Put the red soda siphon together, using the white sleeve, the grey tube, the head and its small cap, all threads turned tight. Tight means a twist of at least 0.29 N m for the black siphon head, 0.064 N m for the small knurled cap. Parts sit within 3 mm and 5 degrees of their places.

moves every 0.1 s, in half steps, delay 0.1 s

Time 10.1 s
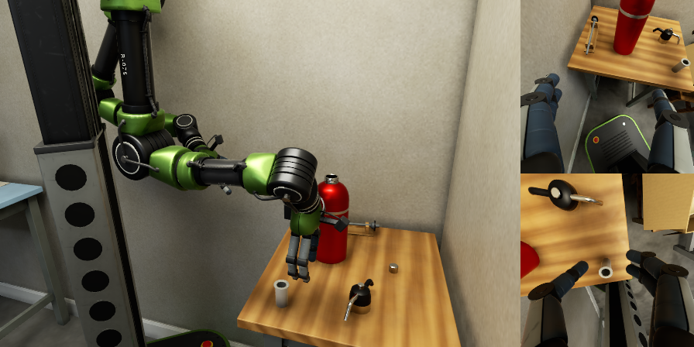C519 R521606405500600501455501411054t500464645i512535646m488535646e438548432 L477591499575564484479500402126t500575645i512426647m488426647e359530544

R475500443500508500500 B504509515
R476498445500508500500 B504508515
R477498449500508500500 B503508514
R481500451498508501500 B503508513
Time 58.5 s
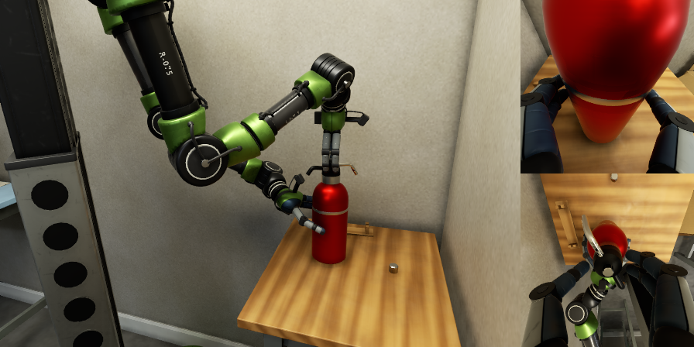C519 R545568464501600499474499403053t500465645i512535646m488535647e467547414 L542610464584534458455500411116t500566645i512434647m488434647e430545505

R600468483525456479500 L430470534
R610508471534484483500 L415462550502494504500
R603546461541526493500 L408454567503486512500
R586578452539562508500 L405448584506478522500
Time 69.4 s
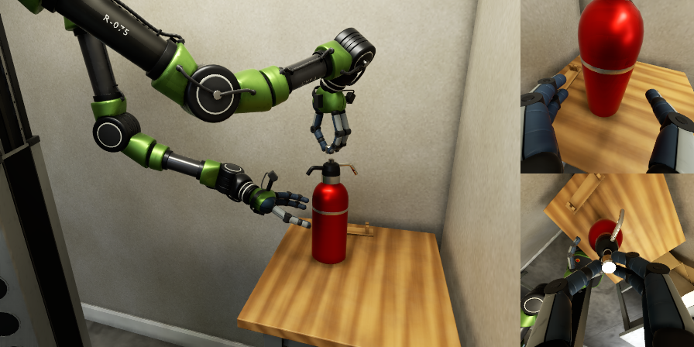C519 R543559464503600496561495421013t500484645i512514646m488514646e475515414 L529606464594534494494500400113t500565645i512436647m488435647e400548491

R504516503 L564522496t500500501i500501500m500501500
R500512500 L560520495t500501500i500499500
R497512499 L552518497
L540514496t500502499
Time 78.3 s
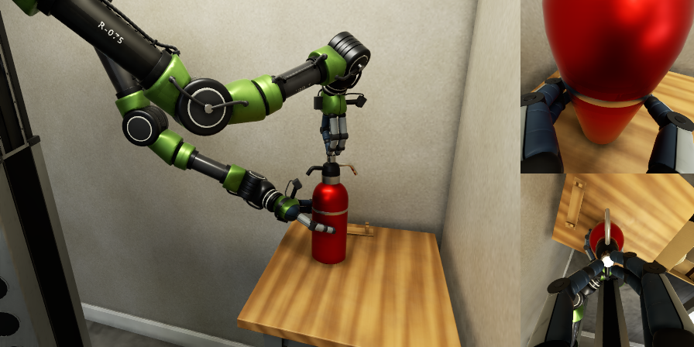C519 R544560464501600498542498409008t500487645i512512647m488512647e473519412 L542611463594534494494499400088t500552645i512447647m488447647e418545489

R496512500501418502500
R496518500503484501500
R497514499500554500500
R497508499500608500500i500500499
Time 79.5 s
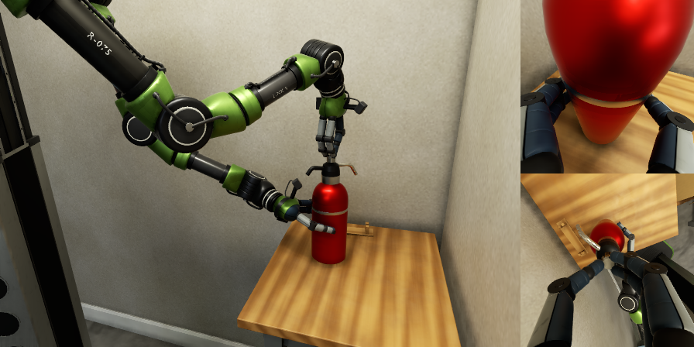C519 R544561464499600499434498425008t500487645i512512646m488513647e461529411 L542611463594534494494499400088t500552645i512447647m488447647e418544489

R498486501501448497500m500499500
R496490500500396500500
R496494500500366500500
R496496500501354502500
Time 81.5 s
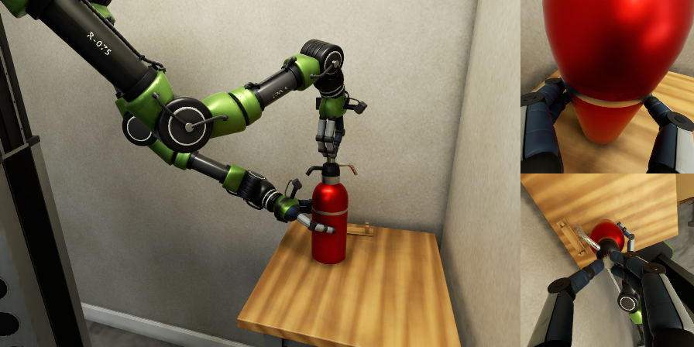C519 R544561464499600499434498425008t500487646i512512647m488512647e461529410 L542611463594534494494499400088t500552645i512447647m488447647e418544489

R498488501501448497500t500500499
R496490500500396500500t500500499
R497494499502366499500
R497494499503356501500
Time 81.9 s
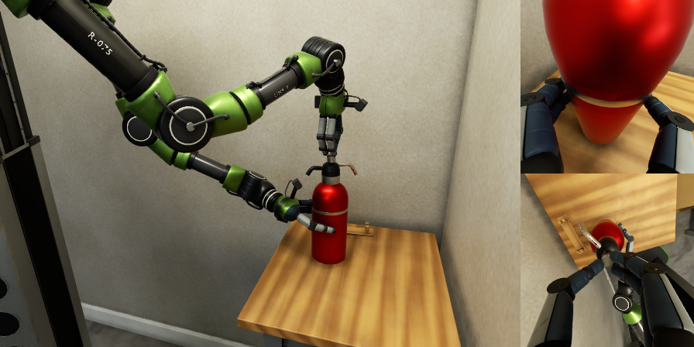C519 R544560464499600498463498407008t500487645i512512647m488512647e464528410 L542611463594534494494499400088t500552645i512447647m488447647e418545489

R498496501503352501500
R496496502503350501500
R496496500503350501500
R496502500504374503500
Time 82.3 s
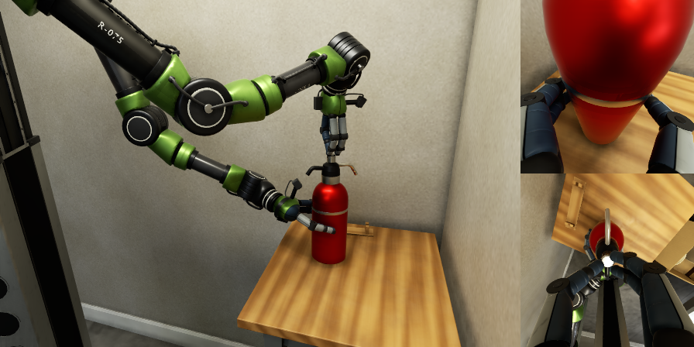C519 R544560464501600498533498406008t500486645i512512647m488512647e471521411 L542611463594534494494499400088t500552645i512447647m488447647e418545489

R496512500502418504500
R496518500501484502500
R497514499500554500500
R497508499500608500500t500500501
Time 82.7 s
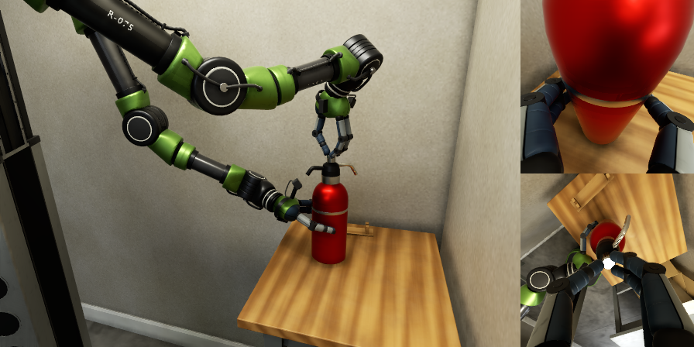C519 R544561464500600499564499423009t500487645i512512647m488512647e477514414 L542611463594534494494499400088t500552645i512447647m488447647e418545489

R499508498500638500500
R499506498502648499500i500500499
R500506500502652499500
R498506501501652497500
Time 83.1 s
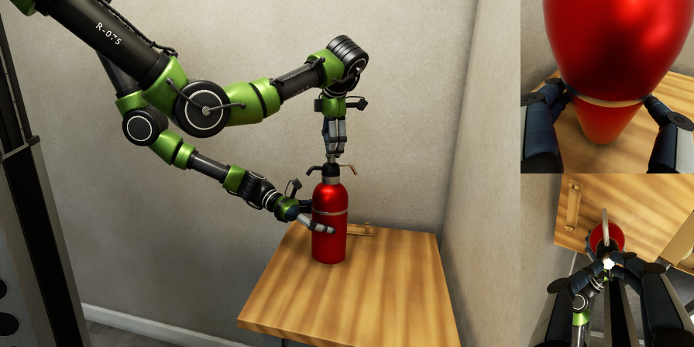C519 R544561464500600498504498400009t500486645i512512647m488512646e470522411 L542611463594534494494499400088t500552645i512447647m488447647e418544489

R497506499501652497500
R498500501502628495500
R500490500503584496500
R498486501501518497500
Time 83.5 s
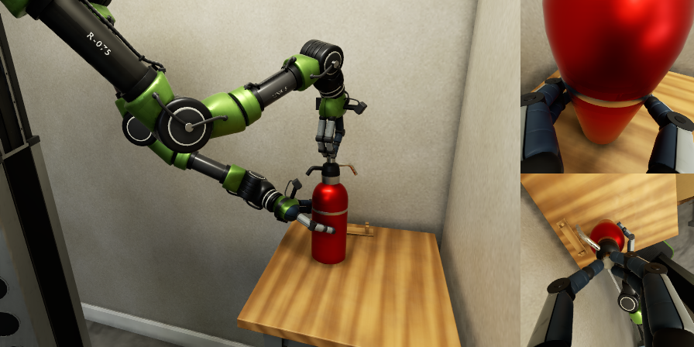C519 R544561464499600499434498425009t500487646i512512646m488512647e461529410 L542611463594534494494499400088t500552645i512447647m488447647e418544489

R498486501502448499500t500501500
R496490500500396500500t500501500i500500501
R497494499502366499500
R497496499503354501500
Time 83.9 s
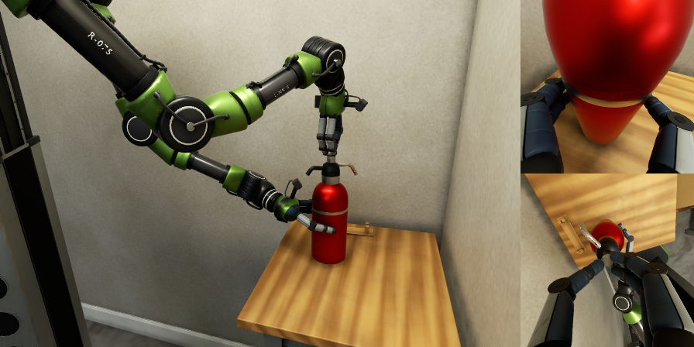C519 R544560464499600498454498411008t500487646i512512646m488512647e462529410 L542611463594534494494499400088t500552645i512447647m488447647e418545489

R498496501503350501500
R496496502503350501500
R496496500503350501500
R496496500504376503500
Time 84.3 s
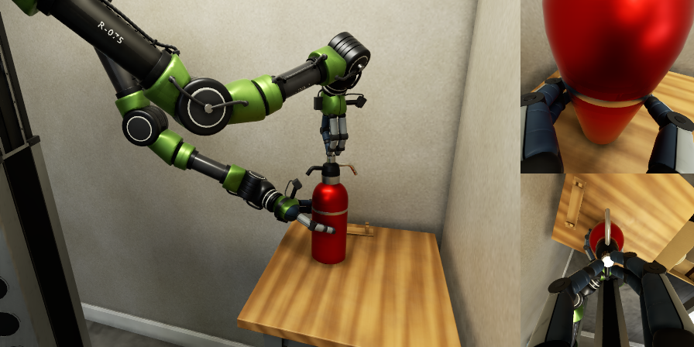C519 R544560464501600498533498406008t500487646i512512647m488512647e471521411 L542611463594534494494499400088t500552645i512447647m488447647e418545489

R496494500502418504500
R496496500
hold
hold
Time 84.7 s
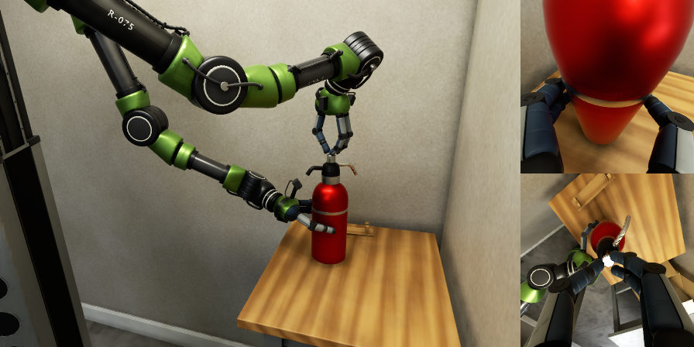C519 R543559464500600499571499430008t500487646i512512647m488512647e478513415 L542611463594534494494499400088t500552645i512447647m488447647e418545489

hold
R497510499
R497520499500508500500
R500520500499546498500
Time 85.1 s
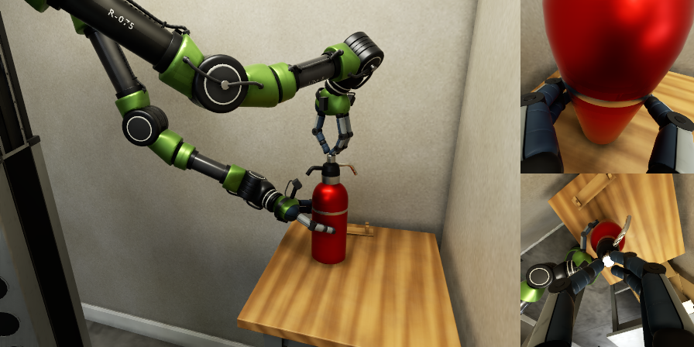C519 R543560464500600499571499430008t500487646i512512647m488512647e478512415 L542611463594534494494499400088t500552645i512447647m488447647e418545489

R500512500499590498500
R499510498499626498500t500499500
R499510498502644499500
R499508498502650499500
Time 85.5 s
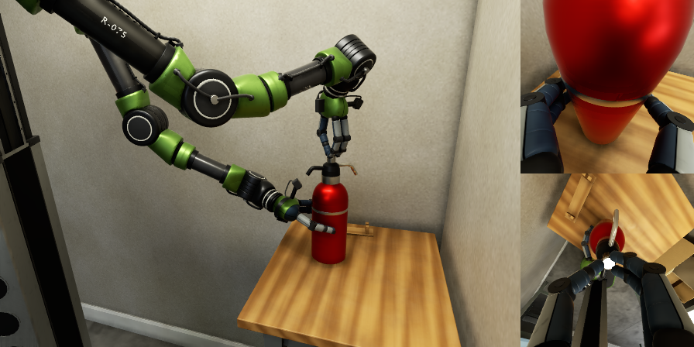C519 R544561464500600498524498403008t500487645i512512647m488512646e471521411 L542611463594534494494499400088t500552645i512447647m488447647e418544489

R500508500503650496500i500500499
R500508500501650497500
R500506500503644496500
R498496501503606496500
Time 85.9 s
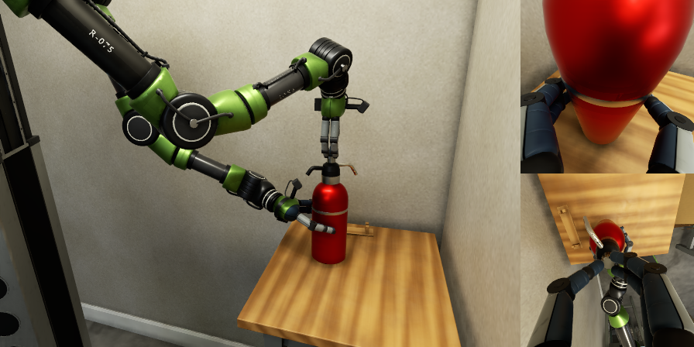C519 R544561464499600498454498411008t500487645i512512646m488512646e464527410 L542611463594534494494499400088t500552645i512447647m488447647e418544489

R498488501503554496500
R498486501501480497500
R496488500499418498500i500500501
R496492500500378500500
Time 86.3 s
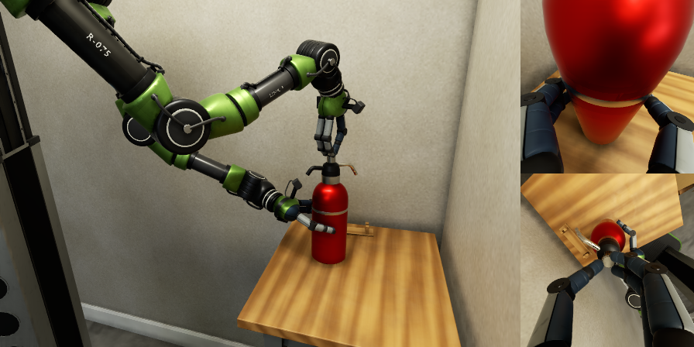C519 R544560464500600499439499421009t500486646i512513646m488512647e461529410 L542611463594534494494499400088t500552645i512447647m488447647e418545489

R496494500500358500500
R497496499501352502500t500501500
R497496499503350501500
R496496500504350503500
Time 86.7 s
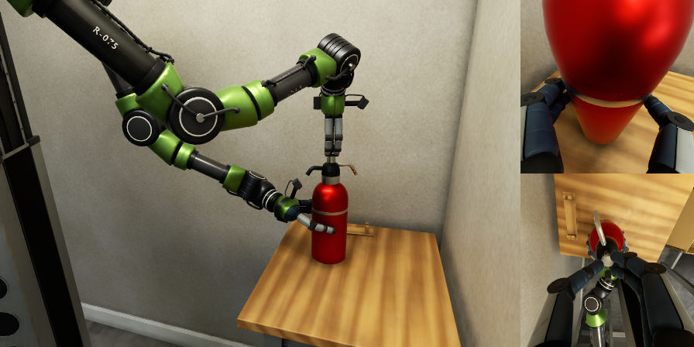C519 R544560464500600497503497400009t500486646i512513647m488512647e467525410 L542611463594534494494499400088t500552645i512447647m488447647e418545489

R496498500504358503500
R496506500502396504500
R496516500501448502500
R497516499501522502500
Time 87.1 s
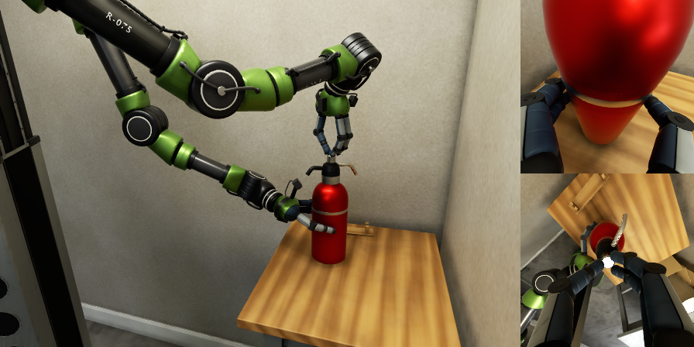C519 R544560464500600499567499426008t500487646i512513647m488512647e477514414 L542611463594534494494499400088t500552645i512447647m488447647e418545489

R497512499500582500500
R499510498500624500500
R499508498500644500500t500499500
R500508500502650499500
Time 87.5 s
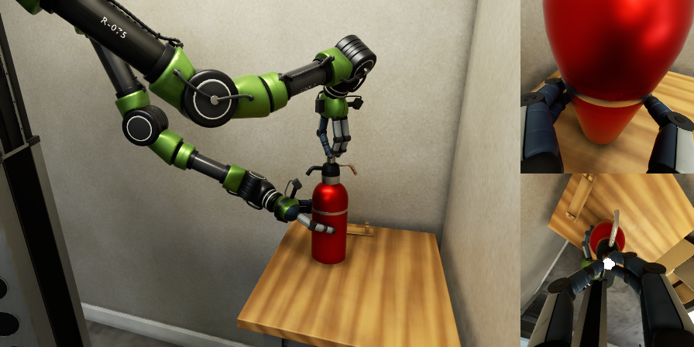C519 R544561464500600498534498406008t500487645i512512647m488512647e474518412 L542611463594534494494499400088t500552645i512447647m488447647e418544489

R500508500501652497500i500500499
R498508501501652497500
R498506501503646496500i500500499
R498496501503608496500
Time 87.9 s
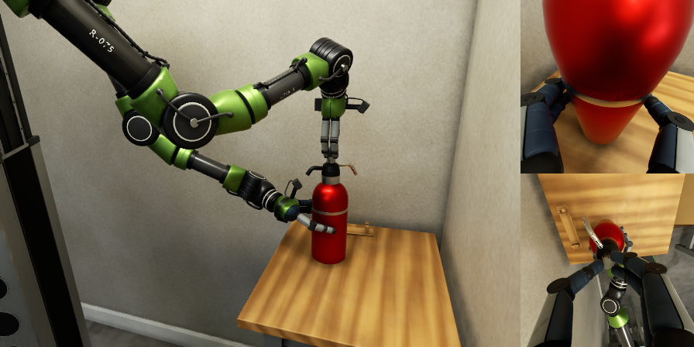C519 R544561464498600498446498416008t500487645i512512646m488512646e462529410 L542611463594534494494499400088t500552645i512447647m488447647e418544489

R498488501502556495500
R498486501501480497500t500503499i500498500m500497499
R498488501499420498500t500505498i500497499m500496498
R497492499500378500500t500500501i500500501m500501500
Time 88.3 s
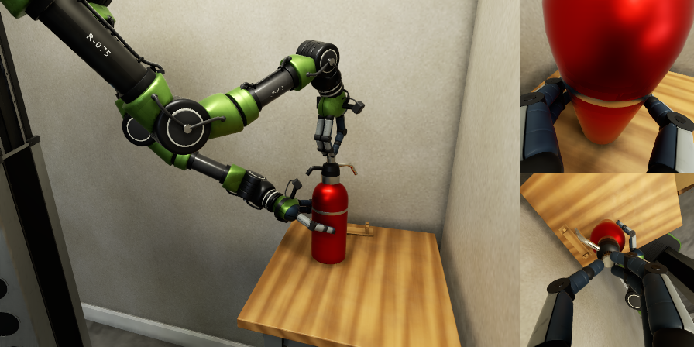C519 R544560464499600498439498421006t500489644i512512646m488511646e461529411 L542611463594534494494499400088t500552645i512447647m488447647e418545489

R497494499503358501500t500498501m500501501
R496496500503352501500m500502501
R498494501503350501500
R496496502503350501500
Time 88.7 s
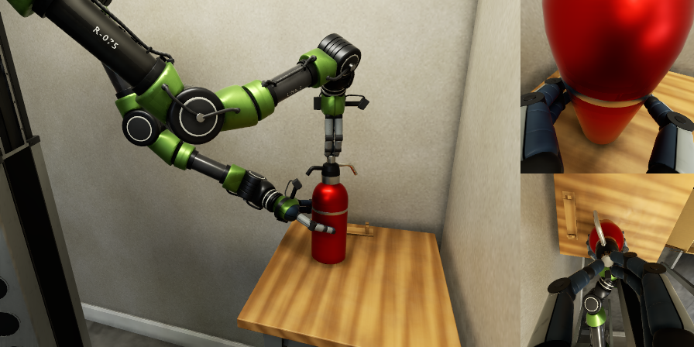C519 R544560464500600498502498400008t500487645i512512647m488512647e467525410 L542611463594534494494499400088t500552645i512447647m488447647e418545489

R496498500504358503500
R496506500502396504500
R496516500502448504500
R497516499501522502500
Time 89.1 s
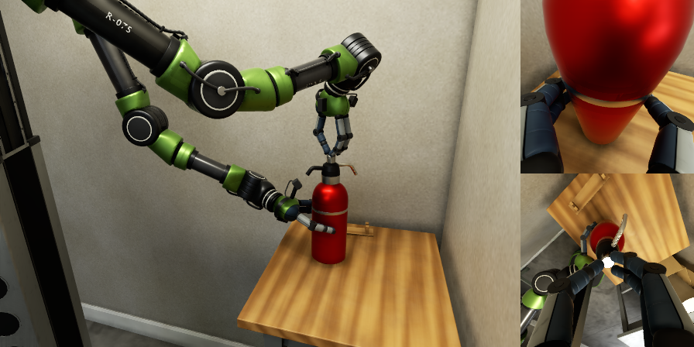C519 R544561464500600499569499427009t500487645i512512647m488513647e477513414 L542611463594534494494499400088t500552645i512447647m488447647e418545489

R497512499500582500500
R499508498499624498500
R499508498499644498500
R499508498502650499500m500499500
